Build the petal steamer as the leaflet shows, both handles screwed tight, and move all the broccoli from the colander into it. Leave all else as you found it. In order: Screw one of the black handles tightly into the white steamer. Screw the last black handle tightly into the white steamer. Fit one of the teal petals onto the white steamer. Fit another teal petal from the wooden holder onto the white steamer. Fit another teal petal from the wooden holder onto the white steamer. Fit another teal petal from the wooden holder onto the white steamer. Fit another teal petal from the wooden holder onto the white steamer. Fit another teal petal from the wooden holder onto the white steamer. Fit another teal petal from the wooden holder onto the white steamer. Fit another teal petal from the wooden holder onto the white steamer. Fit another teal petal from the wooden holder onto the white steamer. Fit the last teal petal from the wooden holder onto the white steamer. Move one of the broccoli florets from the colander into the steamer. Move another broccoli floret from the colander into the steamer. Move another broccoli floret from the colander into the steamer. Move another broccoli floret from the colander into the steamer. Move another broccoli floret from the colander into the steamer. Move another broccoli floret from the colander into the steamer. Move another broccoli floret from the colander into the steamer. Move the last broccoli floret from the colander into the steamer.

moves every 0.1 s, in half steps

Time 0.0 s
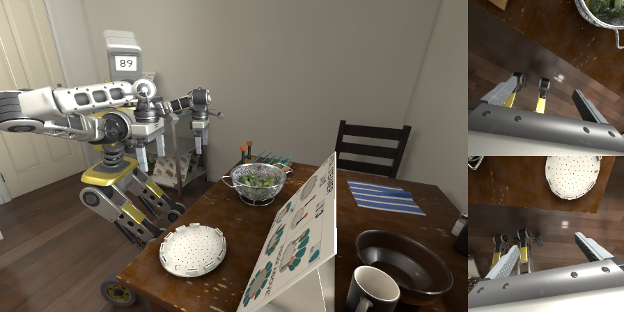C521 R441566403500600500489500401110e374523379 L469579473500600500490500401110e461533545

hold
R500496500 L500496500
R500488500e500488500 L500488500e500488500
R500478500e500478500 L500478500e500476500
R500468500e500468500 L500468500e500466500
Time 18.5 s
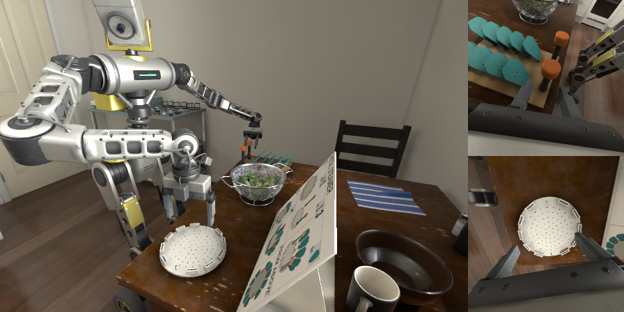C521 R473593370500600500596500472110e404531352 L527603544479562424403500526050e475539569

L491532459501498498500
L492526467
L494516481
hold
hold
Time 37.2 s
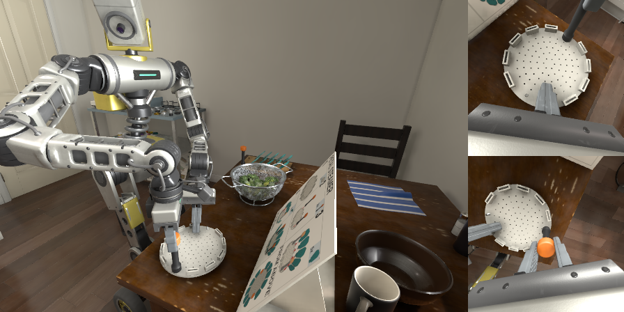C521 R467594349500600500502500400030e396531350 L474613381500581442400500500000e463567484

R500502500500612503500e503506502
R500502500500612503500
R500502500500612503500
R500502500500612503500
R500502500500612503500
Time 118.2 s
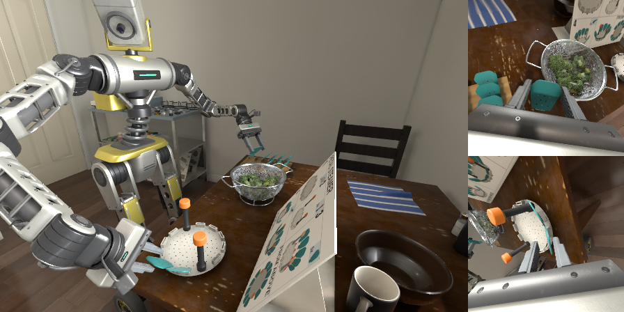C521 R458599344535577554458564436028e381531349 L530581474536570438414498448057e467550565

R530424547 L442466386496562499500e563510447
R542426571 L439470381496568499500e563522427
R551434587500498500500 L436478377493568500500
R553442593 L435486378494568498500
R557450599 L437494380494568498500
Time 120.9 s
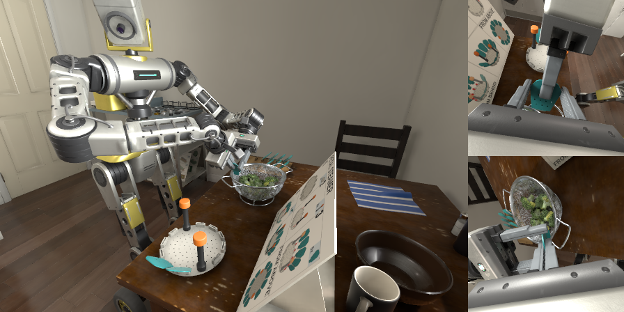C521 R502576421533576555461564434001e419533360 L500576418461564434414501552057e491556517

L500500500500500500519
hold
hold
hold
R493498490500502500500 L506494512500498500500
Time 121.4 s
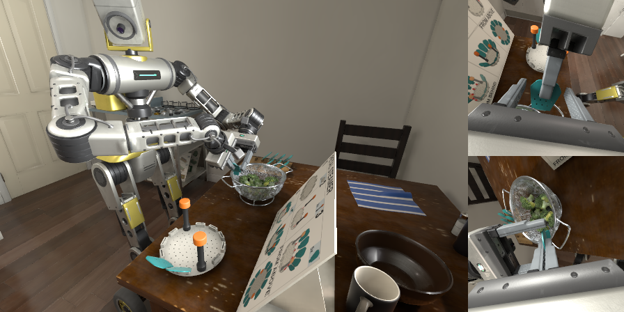C521 R502577421533577555461564434001e419533360 L500576418461564434414501552076e491556517

R478494469500504500500 L518484530502494501500
R460484446500508500500 L529488558502482501500
R443470426500516500500 L543506586502464501500
R430466416500524500500 L551520607504452501500
R423476412502526501500e389464459 L552522612504448501500
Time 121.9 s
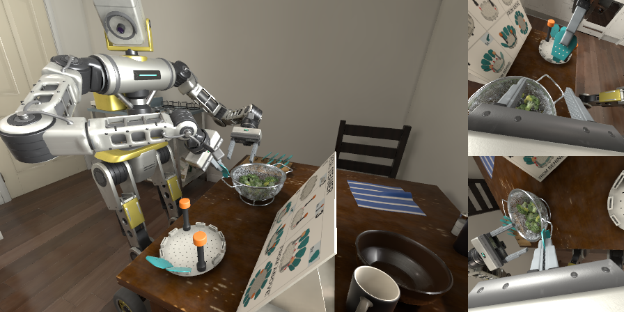C521 R492572408538577551455564438001e401529350 L508575433474565429406499534076e488555537

R421492408502528501500 L552522612503446502500
R422506406500528500500 L553522613503446502500e443474602
R424524410499526502500 L552522615504448501500
R428540412500524500500 L551522617504448501500
R430554416502524501500 L554524616504446501500
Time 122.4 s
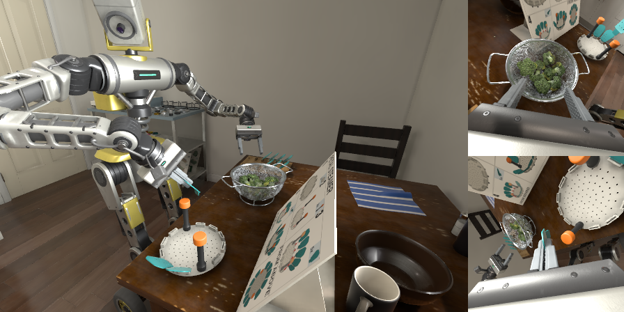C521 R470575381551576539439564453001e372520347 L524581467513568428402497480076e473547564

R431564418500522503500 L554524616504446501500e447466555
R435570423499522502500 L553526618506448502500e445480541
R439574428500520500500 L554528619505448504500e446494527
R448568439500516500500 L554532619503448502500
R461556452499512502500 L554534619504448501500
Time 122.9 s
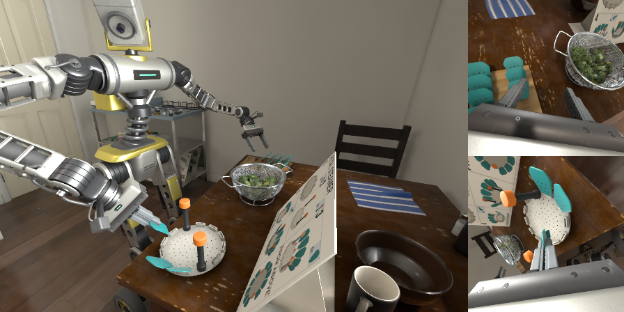C521 R453593361557577529431564466001e358516349 L538588499544570444423497436076e459542575

R477534471499508502500 L554536619506448502500
R489514487 L554538616504450501500
R497504498500502500500 L547538601504456501500
L535532578503466502500
L522520548502478501500
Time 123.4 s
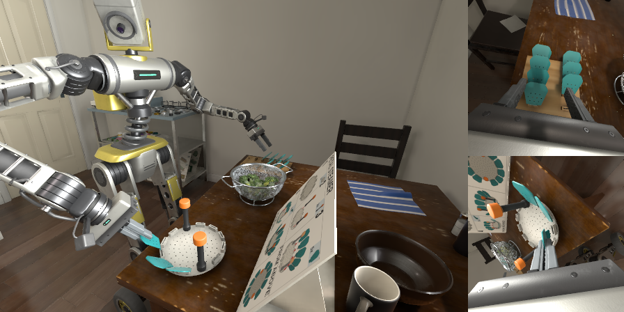C521 R449597357558577527430564469001e357516350 L551596526561573469455500411076e452547573

L509510521
hold
hold
hold
hold
R502510501 L504520495
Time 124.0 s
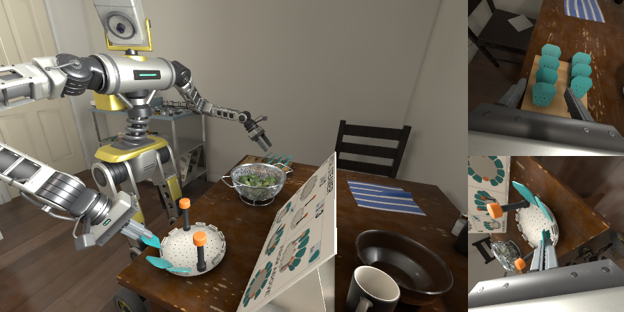C521 R449597357558577527430564469001e357516350 L552598529563573472459500409076e452548572

R503520502500500497500 L508540493
R502524501 L511548495
R500518500 L508542496
R502510501 L504526498
R504504501
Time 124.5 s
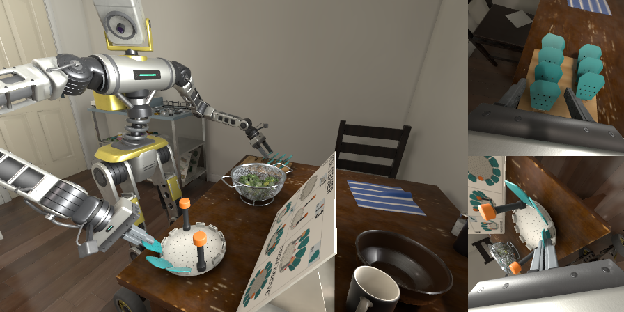C521 R450602358559576527430565468001e359519350 L554608528563573472459500409076e454552569

R504502501 L500500500
hold
R503504502
R502506501
hold
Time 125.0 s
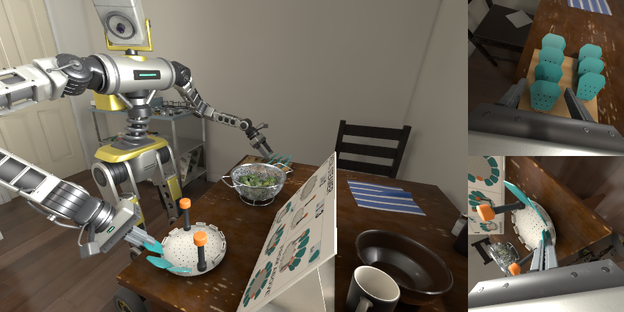C521 R450603358559577527430564468001e359519350 L554608528563573472459500409076e454552569

hold
hold
L500500500500500500476
hold
hold
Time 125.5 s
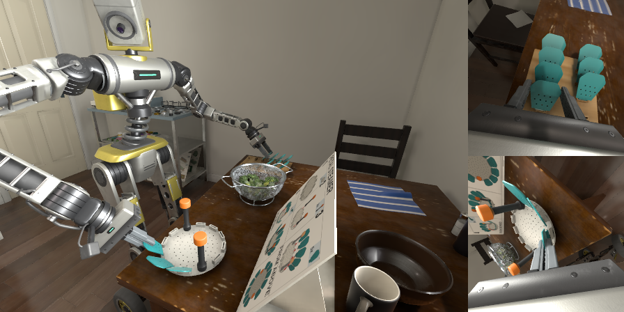C521 R450603358559576527430564468001e359519350 L554608528563573472459500409057e454552569

hold
R501504498500498500500 L501494498
R502510497501494498500 L503480500
R507512490500486500500 L502460494500504500500
R511508481500472500500 L496444482500508500500
R516502472500464500500 L482440457500518500500
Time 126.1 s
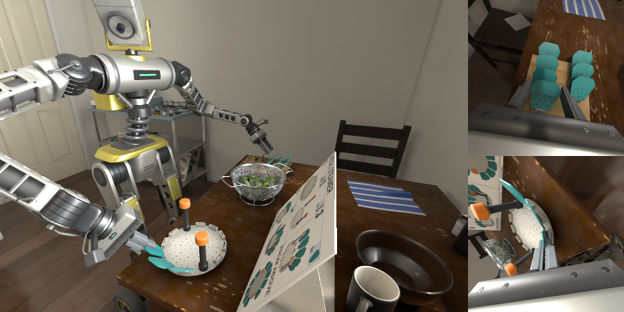C521 R452605356555576533434565461001e362523350 L554600526562573470456500410057e455549571

R520502470500460500500 L467446424497532500500
R522502469498460499500 L456454404496540499500
R524502471498462499500 L454458400496542499500
R524500473497464500500e568520498 L461464412497538500500
R524500478496470499500e563512499 L471474432497530500500
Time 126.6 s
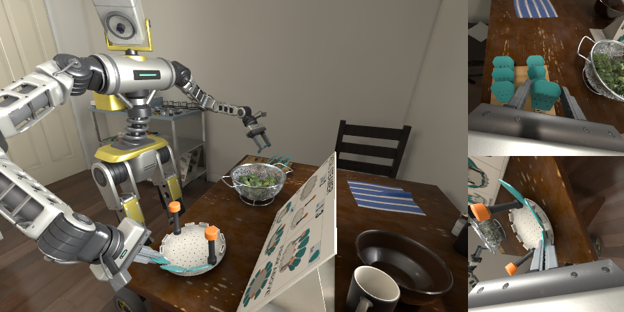C521 R456605349541576551451565443001e378531349 L545588505550572451432499427057e460542574

R516500485497480500500 L481486459498520499500
R506500495498490499500 L490492483
hold
hold
hold
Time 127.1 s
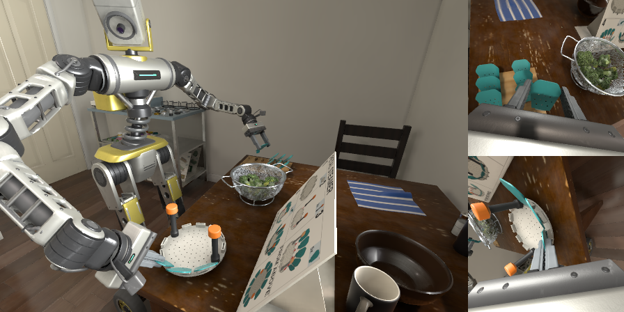C521 R459605346535576554459565436001e384532349 L541585497544571445423498436057e462541574

hold
R500502500500500500527
hold
hold
hold
R497496498 L498498496500502500500
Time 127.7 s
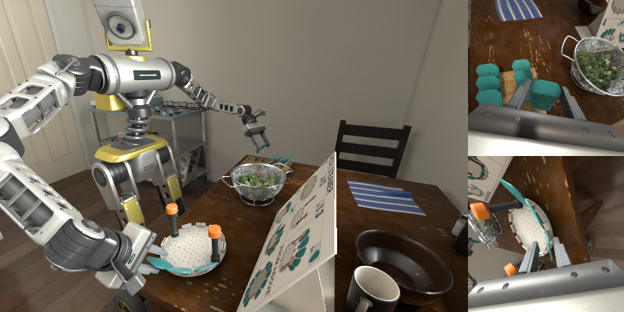C521 R459605346535576554459564436028e384532350 L541585498544571445423498436057e462541574

R491480486 L487492471497512500500
R487460478 L474484441497524500500
R500438497 L459474410496538499500
R519424531 L445470388496548499500e548512468
R537422562 L441470378496554499500e551530451
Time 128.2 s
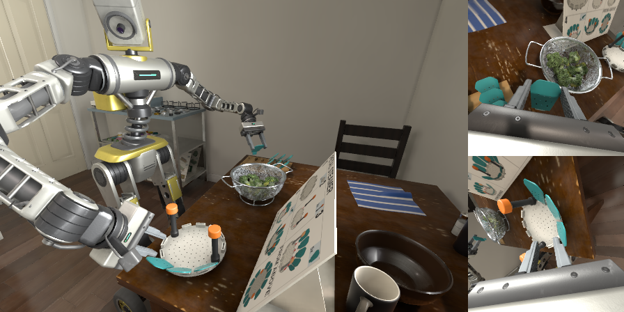C521 R460590348535577554459564436028e379527348 L531580476525569432407497462057e470542570

R548428580500498500500 L438472375496556499500
R553438591 L438478375494556498500
R555446597 L436484377494556498500
R557456601e538498498 L435488376496556499500
R558464604502498501500e547498500 L436492377496556499500
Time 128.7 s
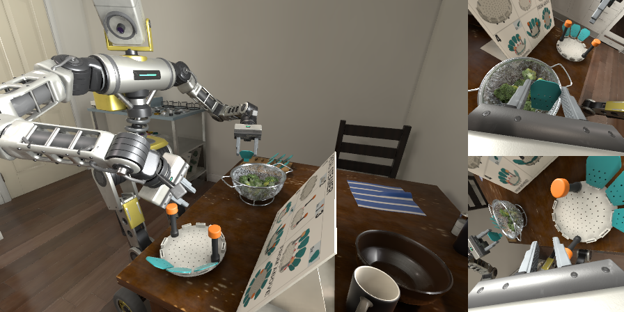C521 R475575374534577554459564435028e383524346 L514575443488566426401498514057e484553548

R556472606 L437496380496554499500
R558478607 L439502386496552499500
R558480607501498498500 L451504407497542498500
R559480605 L467504434497530498500
R560478604e582502523 L482502467498516499500
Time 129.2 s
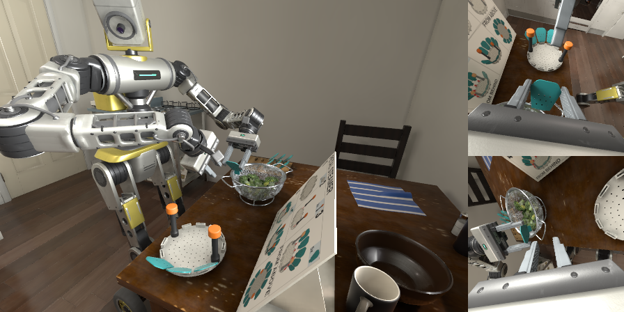C521 R491569402533576555460564435028e402526350 L501576418461564434414500551057e492556519

R557482599 L494500491
R547504579498500499500
R535530558
R525542540
R518540530
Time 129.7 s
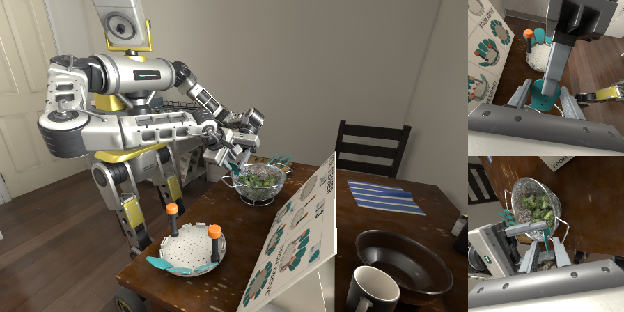C521 R501574420533577555460564434028e418529357 L501576418461564434414500552057e492556518

R510522517 L500500500
R502508504
hold
hold
R501498498500500500472
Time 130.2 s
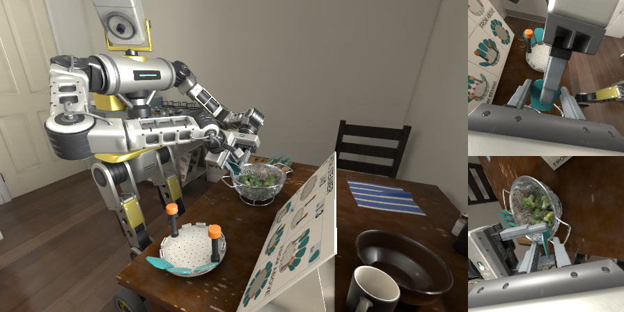C521 R502576421534577555461564434023e419531359 L501576418461564434414500551057e492556518

R502498497
R504498498498500499500
R504500498
hold
R501500498
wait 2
L497500500502500501519
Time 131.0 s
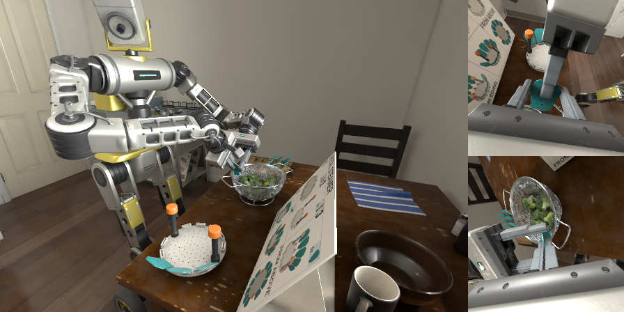C521 R502576421534577554461564434001e419531359 L501576418461564434414501551057e492556518

hold
hold
hold
R492498487 L509494511500498500500
R480496466500502500500 L521482533500492500500
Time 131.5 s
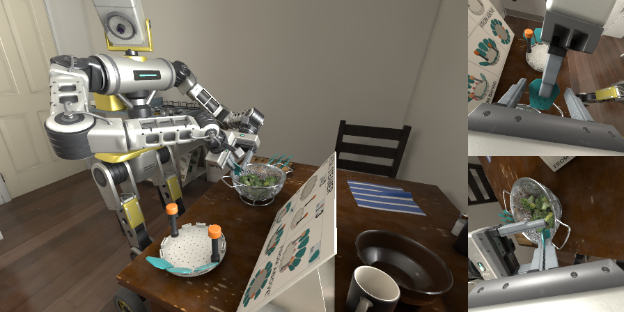C521 R502576420534577554461564434001e419531358 L501575419461564434414500551076e492556518

R465490440502510501500 L538484563502478501500
R452482413502518501500e423474456 L557496591503458502500
R447480397500524500500 L568510607504444501500
R443484391500526500500 L571518614504438501500
R441494390500526500500 L572524615504434501500
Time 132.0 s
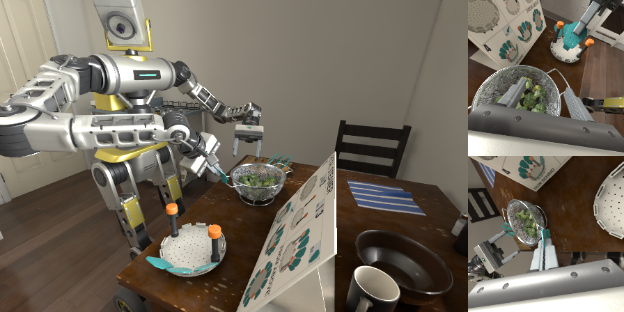C521 R490572396543577548450564442001e397525348 L516575443489566426401498513076e486553544

R441504390502526501500 L572528615506432502500e445478596
R438518395502526501500 L569532615506432502500
R430532402500528500500 L569538615504432501500
R425544413500526500500 L568542614504432501500
R421558425500524500500 L565546614506430502500e446508527
